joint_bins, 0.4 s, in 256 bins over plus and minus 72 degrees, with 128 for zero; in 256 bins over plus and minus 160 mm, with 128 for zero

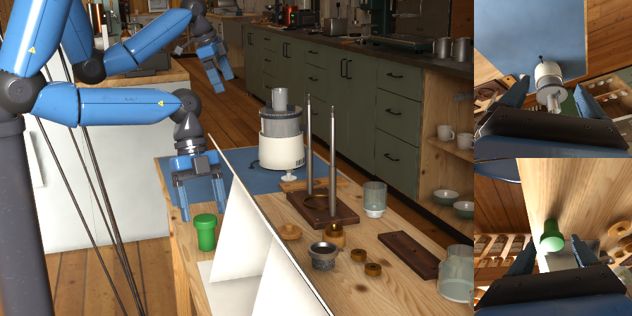R joints 7 -33 115 -20 -83 92, 216 -310 80, -4 -34 -94, 99 -11 0, 70. L joints -12 8 112 0 -101 -37, 527 121 260, 33 -7 -94, 71 67 21, 88. Torso joints 830. Base. Camera -247 -1242 524, 48 82 -30, 85 -52 -5

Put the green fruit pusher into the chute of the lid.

129 129 124 128 131 128 127 128 128 128 128 128 128 238 128 128 128 128
